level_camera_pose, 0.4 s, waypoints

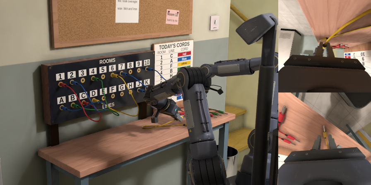R 270 565 1855, -26 97 2, -8 0 -100, 25. L 187 573 1809, 57 65 51, -67 1 75, 12. Base. Camera 630, 0 24 97, 100 0 0
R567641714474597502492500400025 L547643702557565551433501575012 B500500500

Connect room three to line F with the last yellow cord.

R568654713474597502490500400025 L547643702557565551433501575000
